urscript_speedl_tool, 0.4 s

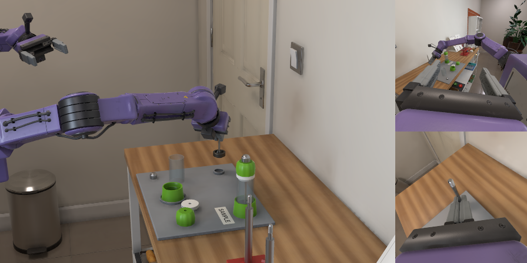R 53 617 1593, 24 68 69, 94 0 -34, 5. L -454 409 1748, 62 7 -78, -77 21 -60, 94. Camera 1630, 0 35 93, 100 1 0

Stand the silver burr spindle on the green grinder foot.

speedl(in_tool([-0.058, -0.106, -0.156, -0.38, 0.00, 0.36]), a=5) # right
rq_move(255) # right
speedl(in_tool([0.000, 0.000, 0.000, 0.00, 0.00, 0.00]), a=5) # left
rq_move(0) # left
